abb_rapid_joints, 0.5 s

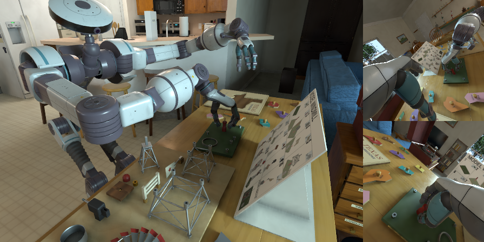R joints 120 8 -84 99 46 -81 68, 727 262 55, 7 1 -100, 92 38 7, 31, tips 21 32 153, 34 83 155, 9 83 154. L joints 119 87 -63 95 123 -65 -38, 685 528 256, 20 -21 -96, -68 67 -29, 119, tips 21 14 152, 30 -130 154, 6 -130 154. Torso joints 275. Camera 1108 -537 491, -56 71 -44, 79 61 -2
T_ROB_R: MoveAbsJ [119.8,8.0,-84.3,98.5,46.0,-80.8,68.3], vmax, fine, tool0;
T_ROB_R: g_MoveTo 31.2;
T_ROB_R: Set_thumb [20.7,31.8,153.2];
T_ROB_R: Set_index [33.9,83.4,154.7];
T_ROB_R: Set_middle [8.7,83.2,154.2];
T_ROB_L: MoveAbsJ [119.0,87.0,-63.5,94.8,123.5,-65.4,-38.3], vmax, fine, tool0;
T_ROB_L: g_MoveTo 119.0;
T_ROB_L: Set_thumb [21.5,13.6,151.9];
T_ROB_L: Set_index [29.9,-129.6,153.6];
T_ROB_L: Set_middle [5.8,-130.1,154.5];
Set_torso [274.5];

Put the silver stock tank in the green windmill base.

T_ROB_R: MoveAbsJ [121.1,7.8,-82.6,98.6,47.7,-82.3,67.4], vmax, fine, tool0;
T_ROB_R: g_MoveTo 42.4;
T_ROB_R: Set_thumb [21.4,24.6,153.2];
T_ROB_R: Set_index [33.8,91.2,154.7];
T_ROB_R: Set_middle [8.7,91.1,154.3];
T_ROB_L: MoveAbsJ [119.0,87.1,-63.4,94.9,123.5,-65.4,-38.3], vmax, fine, tool0;
